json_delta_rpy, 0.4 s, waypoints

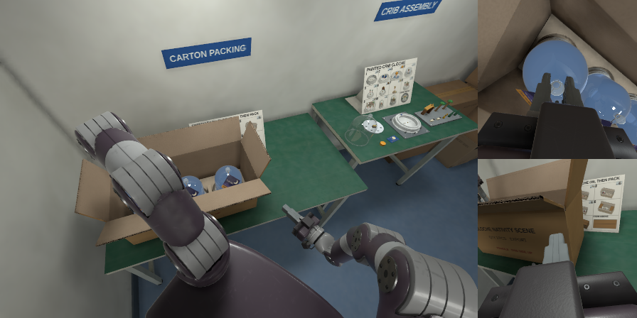R 401 100 277, 25 97 -7, 97 -25 -1, 0. L 129 663 295, 3 20 -98, 98 -18 -1, 22. Base. Head 35 52. Camera 3 47 1056, 50 35 -79, 57 -82 0

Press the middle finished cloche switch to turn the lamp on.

{"right": {"position": {"x": 0.0, "y": -0.6, "z": 0.1}}, "left": {"position": {"x": 0.2, "y": 0.8, "z": -38.6}, "rotation": {"roll": 0.9, "pitch": -0.8, "yaw": 0.0}, "grip": 0.13}, "base": {"forward": -0.1, "left": -0.1, "turn_left": 0.0}, "head": {"pan": -0.1, "tilt": 0.0}}
